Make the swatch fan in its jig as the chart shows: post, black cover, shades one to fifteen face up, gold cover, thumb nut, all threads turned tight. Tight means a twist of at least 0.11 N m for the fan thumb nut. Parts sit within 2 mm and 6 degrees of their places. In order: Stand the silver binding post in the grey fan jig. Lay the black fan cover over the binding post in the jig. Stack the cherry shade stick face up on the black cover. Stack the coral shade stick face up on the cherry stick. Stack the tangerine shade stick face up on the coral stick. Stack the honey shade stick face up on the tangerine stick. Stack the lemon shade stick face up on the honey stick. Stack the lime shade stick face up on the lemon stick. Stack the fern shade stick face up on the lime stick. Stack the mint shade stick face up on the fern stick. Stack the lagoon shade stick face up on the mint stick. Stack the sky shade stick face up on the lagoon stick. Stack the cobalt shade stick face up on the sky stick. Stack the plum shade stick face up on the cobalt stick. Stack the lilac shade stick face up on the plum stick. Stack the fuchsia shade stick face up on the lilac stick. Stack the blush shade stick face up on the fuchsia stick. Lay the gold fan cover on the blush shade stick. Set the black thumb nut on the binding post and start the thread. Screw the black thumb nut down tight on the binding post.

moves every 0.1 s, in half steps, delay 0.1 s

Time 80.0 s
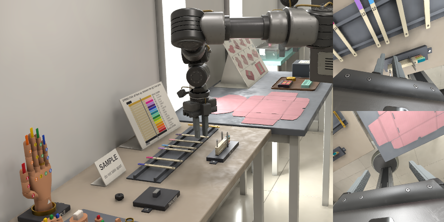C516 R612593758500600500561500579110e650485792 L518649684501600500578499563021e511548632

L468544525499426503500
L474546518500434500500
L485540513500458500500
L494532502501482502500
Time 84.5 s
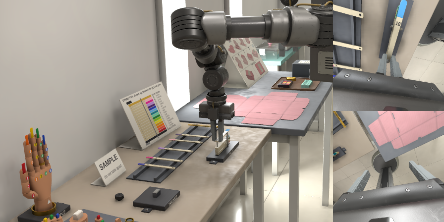C516 R613593758500600500561500579110e649485793 L534650673500600500591500459011e511548626

L500524500500500500510
hold
L502506499
hold
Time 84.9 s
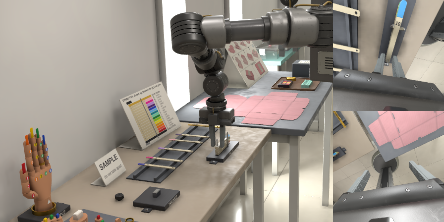C516 R612593758500600500561500579110e649485793 L534653672500600500591500459021e511550627

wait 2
L500486500500494500500
L500470500500484500500
L500458500500464500500
L497458497500448500500
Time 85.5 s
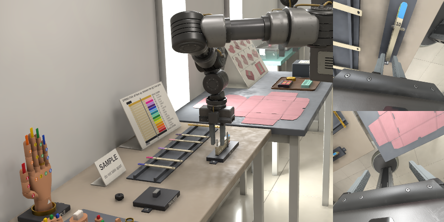C516 R612593758500600500561500579110e649485793 L534650673500600500594500466021e511547626

L473470481500440500500
L444486463500436500500e509488443
L423496447500430500500e514500422
L411500437500424500500e518512415
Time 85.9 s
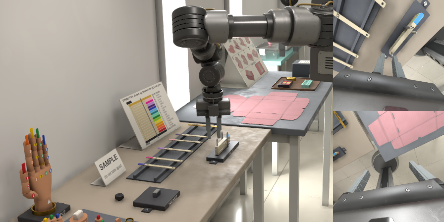C516 R613593758500600500561500579110e649485793 L526644668500600500600500508021e513544615

L409506436500420500500e519520425
L409516436500420500500e518520442
L412530439498420501500
L417542442498422501500
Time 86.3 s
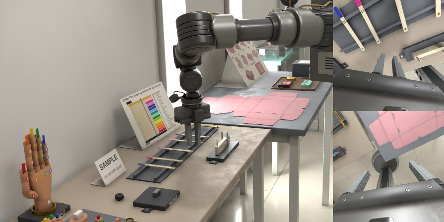C516 R612593758500600500561500579110e649485793 L508647655500600500580499560021e516548602

L425548448500426500500
L436550457501438502500
L463546474501464502500
L484536490499486503500
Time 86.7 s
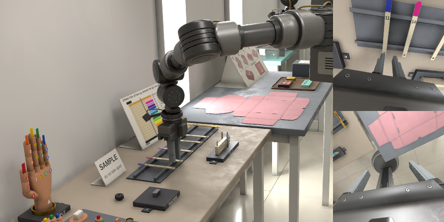C516 R612593758500600500561500579110e649485793 L494656645501600500544499590021e517554600

L497520499
hold
hold
hold
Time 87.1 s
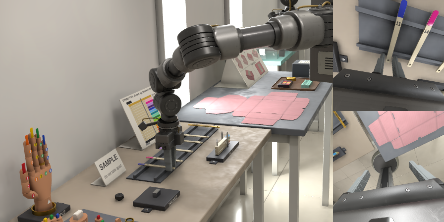C516 R612593758500600500561500579110e649485792 L493660644500600500541500591021e517556600

hold
L501500502500500500479
hold
hold
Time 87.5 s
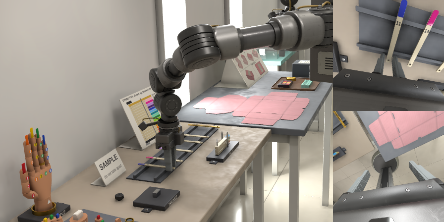C516 R612593758500600500561500579110e649485792 L493660645500600500541500591021e517556601

hold
hold
hold
L502490499500502500500
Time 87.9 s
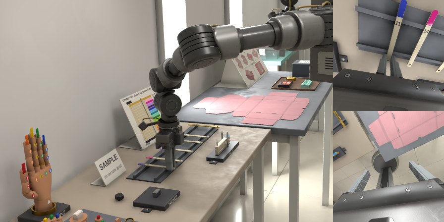C516 R612593758500600500561500579110e649485792 L493660645500600500541500591011e517556601

L505472503500506500500
L519454513500524500500
L541448529500552500500
L561450542499574498500e497468509
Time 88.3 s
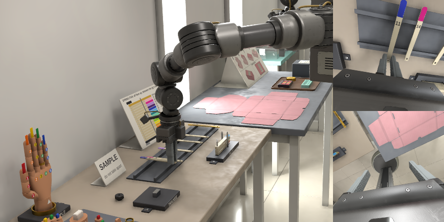C516 R612593758500600500561500579110e649485792 L497653647500600500556500583011e517552599

L570456550499584498500e493470517
L574464550499584498500e491474530
L577472553500586500500
L577484553500584500500
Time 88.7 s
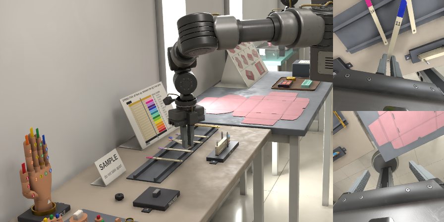C516 R612593758500600500561500579110e649484793 L511645657500600500593501537011e516546604

L580494555499584498500
L579498553499582498500
L577500552501578497500e487494573
L564500543502566499500e490494564
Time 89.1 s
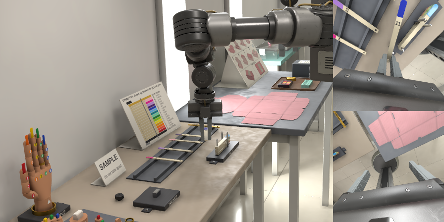C516 R612593758500600500561500579110e649484793 L527644668500600500598500481011e513546617

L545500530502546499500
L524504516500526500500
L511508507
L503510501
